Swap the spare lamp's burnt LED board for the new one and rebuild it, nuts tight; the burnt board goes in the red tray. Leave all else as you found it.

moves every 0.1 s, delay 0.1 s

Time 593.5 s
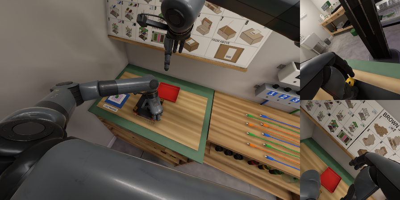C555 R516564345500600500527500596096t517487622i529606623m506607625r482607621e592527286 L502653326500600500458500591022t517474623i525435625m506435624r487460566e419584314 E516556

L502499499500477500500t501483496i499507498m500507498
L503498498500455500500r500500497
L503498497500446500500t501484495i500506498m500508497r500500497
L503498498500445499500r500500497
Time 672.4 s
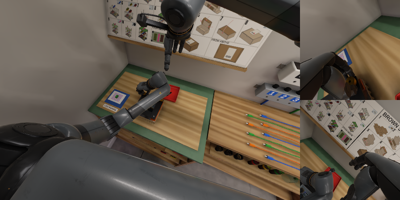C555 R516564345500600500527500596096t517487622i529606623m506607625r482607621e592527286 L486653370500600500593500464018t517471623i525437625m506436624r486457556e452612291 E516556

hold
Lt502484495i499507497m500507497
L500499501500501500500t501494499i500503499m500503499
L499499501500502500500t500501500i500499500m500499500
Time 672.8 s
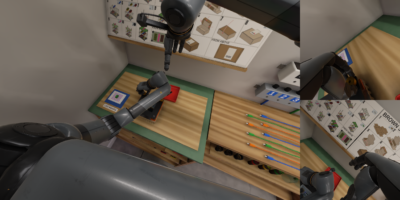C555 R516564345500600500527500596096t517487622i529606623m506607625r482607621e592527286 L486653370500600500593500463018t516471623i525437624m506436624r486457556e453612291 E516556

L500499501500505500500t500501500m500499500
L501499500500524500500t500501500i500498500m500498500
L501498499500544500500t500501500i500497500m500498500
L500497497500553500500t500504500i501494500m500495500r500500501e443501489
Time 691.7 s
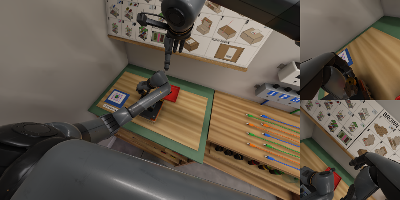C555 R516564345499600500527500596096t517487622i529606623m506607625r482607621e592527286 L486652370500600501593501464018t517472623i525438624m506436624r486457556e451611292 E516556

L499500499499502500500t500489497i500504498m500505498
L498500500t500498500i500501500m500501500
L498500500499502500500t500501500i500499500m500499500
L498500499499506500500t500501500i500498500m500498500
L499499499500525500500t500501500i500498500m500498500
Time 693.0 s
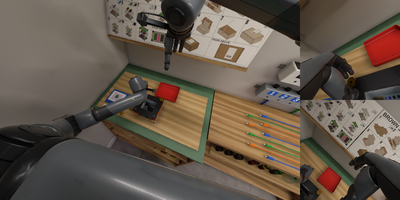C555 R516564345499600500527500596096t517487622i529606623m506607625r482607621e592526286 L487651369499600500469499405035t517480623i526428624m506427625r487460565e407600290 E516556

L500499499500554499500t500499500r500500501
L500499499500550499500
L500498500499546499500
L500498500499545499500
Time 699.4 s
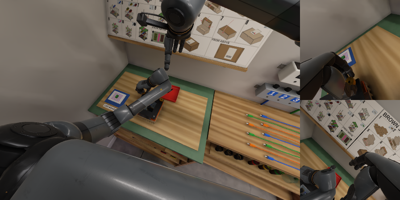C555 R516564345500600500527500596096t517487622i529606623m506607625r482607621e592527286 L486650370500600500596500471019t516470623i525436624m506434624r486457556e453610293 E516556

R500500499 L492489499500514499500e487507491
L487495499500522500500t501494499
L481501498500531500500
L477504497501538500500t501492498
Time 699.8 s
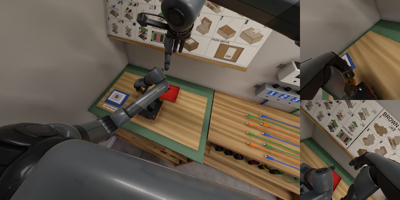C555 R516564345499600500527500596096t517487622i529606623m506607625r482607621e592527286 L482645370500600500585499447019t517471623i525436624m506434624r486457556e442613288 E516556

L476507496501541500500t500491497i500502499m500507497e439499479
L477510497500541500500e439491480
L477521497500541500500t500490498i500503500m500508497e442486478
L477531497500540499500i500502500e448483479
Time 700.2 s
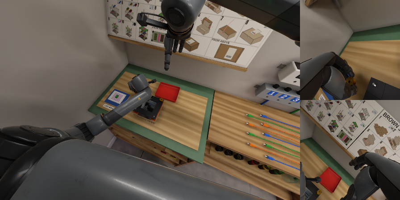C555 R516564345499600500527500596096t517487622i529606623m506607625r482607621e592527286 L471650369499600500538500407019t517470623i525436624m506434624r486457556e416611279 E516556

L478537498500537499500e455480484
L480537498500534499500
L483531498500527499500
L487522500501518499500
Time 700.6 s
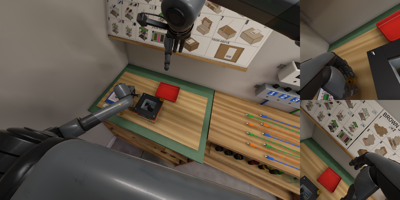C555 R516564345500600500527500596096t517487622i529606623m506607625r482607621e592527286 L462665367499600499484499401018t517470623i525437624m506434624r486457556e400602275 E516556

L493512500501509499500
L498503500500503499500
Lt500492498i500501500
Lt500494498i501500500m500506498
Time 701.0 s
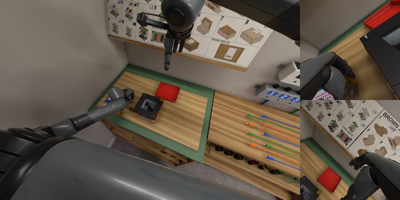C555 R516564345500600500527500596096t517487622i529606623m506607625r482607621e592527286 L460669367500600500471500404018t517470623i525437624m506434624r486457556e398600275 E516556

L500501500
L500503500
L500504500
L500504500
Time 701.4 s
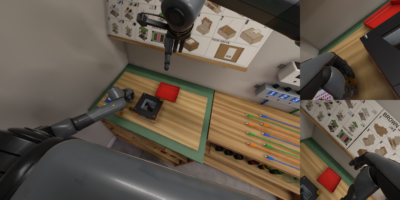C555 R516564345500600500527500596096t517487622i529606623m506607625r482607621e592527286 L460670367501600500472500404019t517471623i525436624m506434624r486457556e399601275 E516556

L501505500
L501505500
L500500500
Lt501492498i500502499m500506498
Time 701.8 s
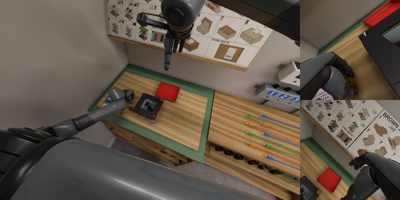C555 R516564345500600500527500596096t517487622i529606623m506607625r482607621e592527286 L460671367501600500472500404019t517471623i525436624m506435624r486457556e399601275 E516556

hold
L500500500
Li500501500
hold
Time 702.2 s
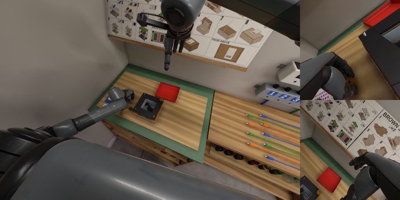C555 R516564345500600500527500596096t517487622i529606623m506607625r482607621e592527286 L460671367501600500472500404019t517471623i525437624m506435624r486457556e399601275 E516556

Lt500493499
Lt500497499m500503499
L500499500t500501500i500500499m500499500
Li500499500
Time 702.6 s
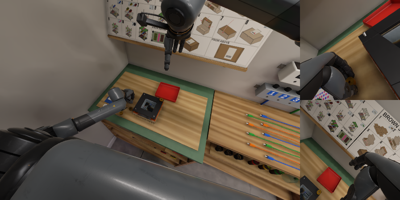C555 R516564345500600500527500596096t517487622i529606623m506607625r482607621e592527286 L460671367501600500472500404020t517472623i525436624m506434624r486457556e399601275 E516556

L500498500t500501500i500498500m500498500
Lt500502500i500497500m500498500
L500498500t500504500i500496500m500496500
L500491499500500501500t500505500i501494501m500496500r500502504
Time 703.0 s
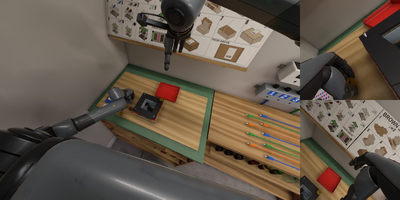C555 R516564345500600500527500596096t517487622i529606623m506607625r482607621e592527286 L460671367501600500472500404024t517474623i525434624m506432624r486457556e399601275 E516556

L500481499t500505500m500496500r500503506
L502475499500503500500i500496500r500502507
L507472498500509500500i500498500r500501506
L515468497500519500500r500500504
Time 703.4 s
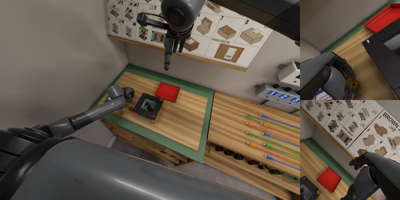C555 R516564345500600500527500596096t517487622i529606623m506607625r482607621e592527286 L461662367500600500468500405035t517479623i526428624m506427624r487460563e395596277 E516556

L523466495499530500500r500500503
L529469493499538500500
L532475492500542500500
L533484492500544500500
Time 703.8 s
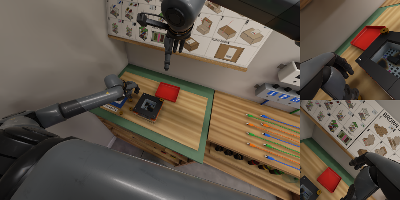C555 R516564345500600500527500596096t517487622i529606623m506607625r482607621e592527286 L471648365499600500428500430036t517479623i526427624m506427624r487460566e391581290 E516556

L532492493499544500500
L533497494499544499500
L534498493499544499500
L534497493499544499500
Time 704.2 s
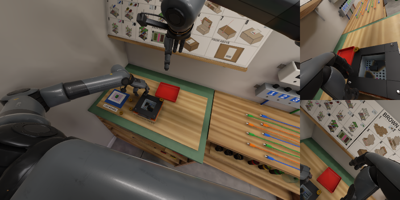C555 R516564345500600500527500596096t517487622i529606623m506607625r482607621e592526286 L486645362499600500401499490036t517479623i526427624m506427624r487460567e401578305 E516556

L534497493500544499500
L534498493500544500500
L533499494500544500500
L533500494500543500500
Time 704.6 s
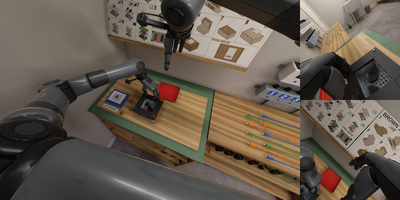C555 R516564345500600500527500596096t517487622i529606623m506607625r482607621e592527286 L501645359500600500416500554036t517479623i526427624m506427624r487460567e423580317 E516556

L531502494500541500500
L526505495500535500500
L520508497501526500500
L511507498501515500500
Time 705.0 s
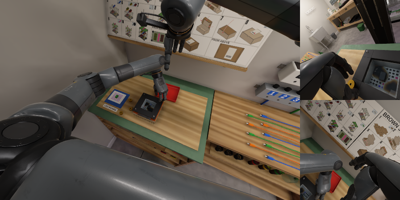C555 R516564345500600500527500596096t517487622i529606623m506607625r482607621e592526286 L513646356500600499459501591036t517479623i526427624m506427624r487460567e446579322 E516556

L503503499
hold
L499500500500500500500
hold
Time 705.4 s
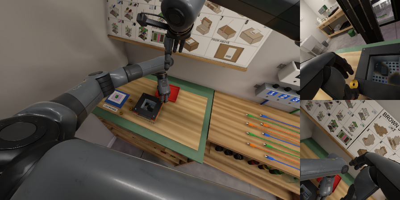C555 R516564345500600500527500596096t517487622i529606623m506607625r482607621e592527286 L515648356500600500467500594036t517479623i526427624m506427624r487460567e449579323 E516556

hold
L501503500
L500508500
L500511500
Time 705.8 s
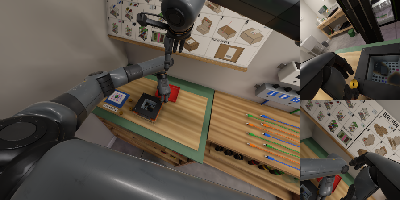C555 R516564345499600500527500596096t517487622i529606623m506607625r482607621e592527286 L515649356500600500467500594036t517479623i526427624m506427624r487460567e450579322 E516556

L500511500
L500508499
hold
L500500500
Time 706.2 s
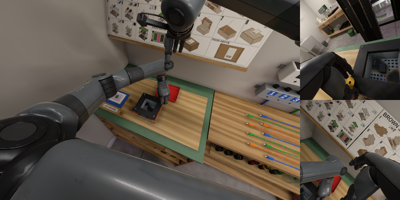C555 R516564345500600500527500596096t517487622i529606623m506607625r482607621e592527286 L515653356500600500467500594036t517479623i526427624m506427624r487460567e451581322 E516556

hold
hold
L500499500500499500500t500494500i499506500m500506500
L501499500t500489500i499510500m500511500
L501499500500499500500t500496500i500501500m500501500
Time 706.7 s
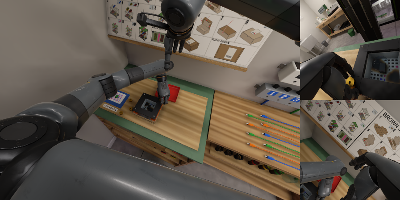C555 R516564345500600500527500596096t517487622i529606623m506607625r482607621e592527286 L515653356500600500466500594029t517476623i526431625m506430624r487460567e451581322 E516556

L501499500500498500500t501490498i500504499m500503499r500500498
Lt501483495i500506498m500505497r500500497
L500500499500498499500t501481494i499508498m500508497r500500497
L501499498500483499500t502481494i499508498m500508497r500500497
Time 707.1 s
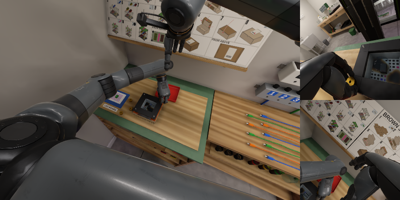C555 R516564345500600500527500596096t517487622i529606623m506607625r482607621e592527286 L515653356500600500464500593019t517471623i525436624m506434623r487460564e451581321 E516556

L502498496500463500500m500508498r500500497e457508494
L503497496500451500500r500500497
L504498497500448500500r500500497
L504498497500449500500i500506498
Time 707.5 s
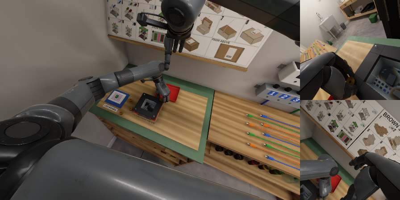C555 R516564345500600500527500596096t517487622i529606623m506607625r482607621e592527286 L516652356499600500419499559018t517471623i525437624m506435624r487460561e431585317 E516556

L504499498500451499500r500499498
L504499499500454499500
L503499500500456499500
L503499501501456499500r500499498
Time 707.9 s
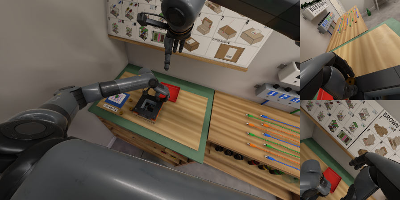C555 R516564345500600500527500596096t517487622i529606623m506607625r482607621e592527286 L516652356499600499400499491018t517471623i525437624m506436624r487459558e418590309 E516556

L502499502501455500500e501533469
L502499503501452500500
L502499503501448500500
L501499503501447500500
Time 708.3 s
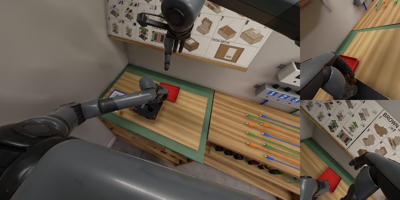C555 R516564345500600500527500596096t517487622i529606623m506607625r482607621e592527286 L516653356500600499430499428018t517471623i525437624m506436624r487458556e422605295 E516556

L501499503501446501500
L501499502501446501500e548520485
L501499502501446501500
L500500502500447501500e550502502
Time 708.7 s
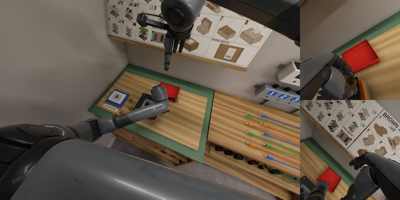C555 R516564345500600500527500596096t517487622i529606623m506607625r482607621e592527286 L516653356501600499503499400018t517471623i525437623m506436624r487458556e442614287 E516556

L499500503500447501500e550495508
L499500503500463502500
L499499502500485502500
L499499502500496501500
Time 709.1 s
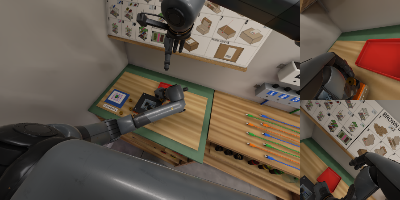C555 R516564345499600500527500596096t517487622i529606623m506607625r482607621e592527286 L516653357501600500561499421018t516471623i525437623m506435624r487458556e456613288 E516556

hold
L499500500500500500500
hold
hold
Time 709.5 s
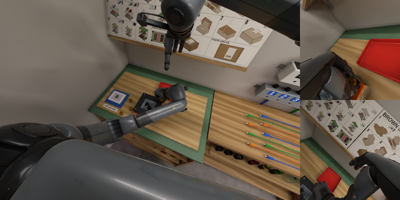C555 R516564345500600500527500596096t517487622i529606623m506607625r482607621e592527286 L516653356501600500562499422018t516471623i525437623m506435624r487458556e456613288 E516556

hold
Lt504481494r500499500
L500500500500500500500
hold
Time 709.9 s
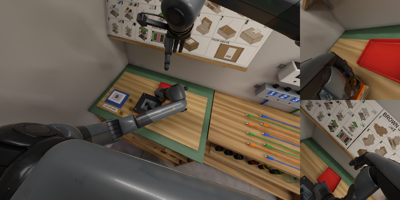C555 R516564345499600500527500596096t517487622i529606623m506607625r482607621e592527286 L516653356501600500562499422018t517471623i525437623m506435624r487458556e456613288 E516556

hold
hold
L499500501t502488497i500504499m500504498
L499500502500501501500t500498500i500501500m500501500
Lt500501500i500499500m500499500
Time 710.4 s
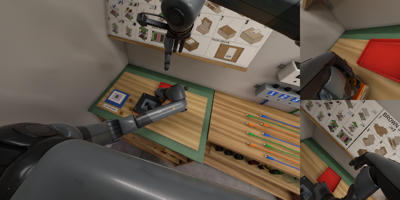C555 R516564345499600500527500596096t517487622i529606623m506607625r482607621e592527286 L516653356501600500562500422019t517471623i525436624m506435623r486457556e456613288 E516556

L499499501500505500500t500501500i500498500m500498500
L500499500500524500500t500501499i500497500m500497500
L500498498500543500500t500501499i500497500m500497500
L499497497500551500500t500505500i500495501m500495501r500501503e445495507
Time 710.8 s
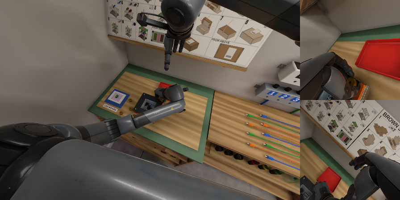C555 R516564345499600500527500596096t517487622i529606623m506607625r482607621e592527286 L516652356500600500540500408024t517474623i525434624m506433624r486457556e446614288 E516556

L499497498501553500500t500506501r500501505
L499499499500554500500t500504501i500496501r500501505
L500500500500554499500r500501505e454475518
L501499500500554499500m500499500r500501505
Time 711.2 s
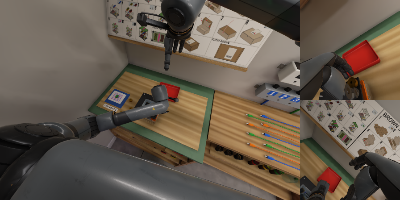C555 R516564345500600500527500596096t517487622i529606623m506607625r482607621e592527286 L517651356499600500462500408034t517479624i526429625m506428625r487459562e424606295 E516556

L500499500499553500500i500499500r500501504
L500499499499552499500
L500499498499548499500
L500499498500544499500
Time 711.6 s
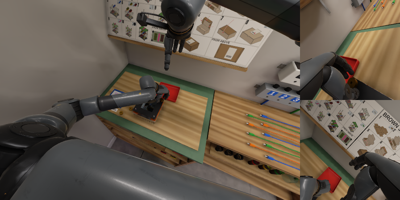C555 R516564345500600500527500596096t517487622i529606623m506607625r482607621e592526286 L517651356499600500407499462035t517479624i526428625m506428625r487460566e416589308 E516556

L500499499499543499500
L500498499499544500500
L501497499499546499500
L500499499499549499500
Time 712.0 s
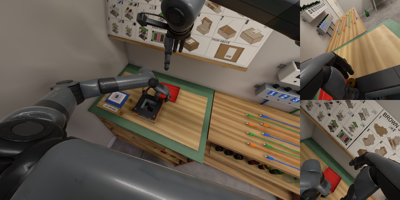C555 R516564345500600500527500596096t517487622i529606623m506607625r482607621e592526286 L516651356499600501404499526035t517479624i526428625m506428625r487460566e425581318 E516556

L499501500500552500500
L499502501500554500500
L499502501499550500500
L500501501499531501500
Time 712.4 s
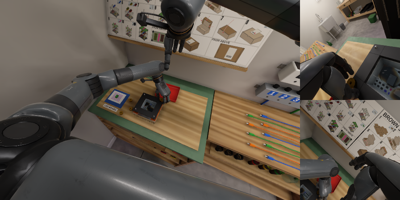C555 R516564345500600500527500596096t517487622i529606623m506607625r482607621e592526286 L516652356501600501442499581035t517479624i526428625m506428625r487460566e441580322 E516556

L500500500500512501500
hold
hold
hold
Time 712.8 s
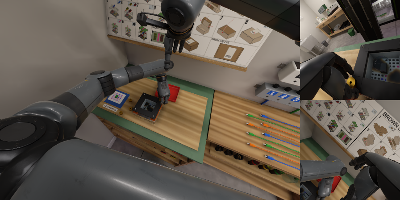C555 R516564345500600500527500596096t517487622i529606623m506607625r482607621e592526286 L516652356500600500467500594035t517479624i526428625m506428625r487460566e451578323 E516556

hold
L501500500500499500500t500494500i499506500m500505500
L500500500
L499501500499498500500t500494500i499506500m500505500
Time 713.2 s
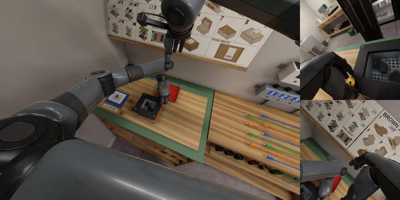C555 R516564345499600500527500596096t517487622i529606623m506607625r482607621e592526286 L515652356500600500466500594029t517476624i526431625m506430625r487460566e450578323 E516556

Lt500498500i499506500m500505500
L500500500500499500500t500501500m500505500
L500499499500495501500t500496499i500502499m500501499
L501499498500476501500t501490497i500502498m500502498r500500498
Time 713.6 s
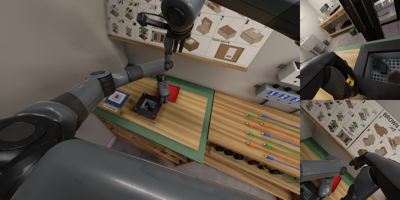C555 R516564345500600500527500596096t517487622i529606623m506607625r482607621e592527286 L516652356500600500463500593022t517475624i525437625m506435625r487460566e450579323 E516556

L502499498500457500500t501487496i500503498m500503498r500500497e452507494
L501498497500449500500t501487497i500504499
L502499496500447500500t502486497i500505499m500504499r500500497
L503499497500450500500t503485496i500506498m500505498r500500497
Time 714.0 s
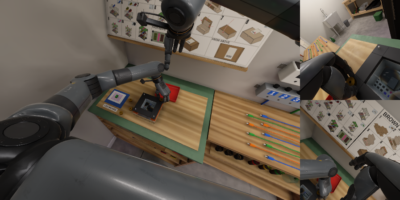C555 R516564345500600500527500596096t517487622i529606623m506607625r482607621e592526286 L516652356498600500415499553019t516472623i525437624m506435624r487460563e429581318 E516556

L503500498500453500500i499507498
L503500499501456499500t503484496i499508498m500507498r500500497
L502500499501458499500
L501499500500458499500
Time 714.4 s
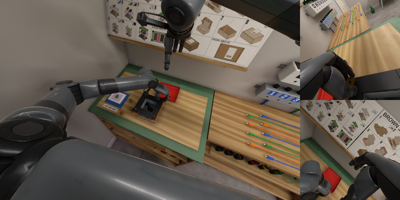C555 R516564345499600500527500596096t517487622i529606623m506607625r482607621e592526286 L516652356499600500401499486018t516472623i525438624m506436624r487460560e416585312 E516556

L501499501500456499500t504483495r500499498e499535471
L501500501501452500500
L501500501501447501500
L501500501501446501500r500499499
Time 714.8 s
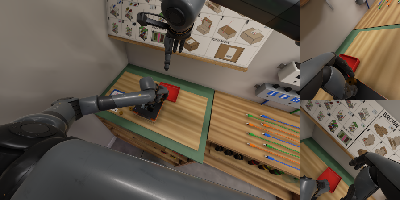C555 R516564345500600500527500596096t517487622i529606623m506607625r482607621e592527286 L516652356500600499433499426018t516471623i525437624m506436624r487459557e420601299 E516556

L501500500501445501500
L500500500501445501500e548522485
L500501500500445501500
L500500501500446501500
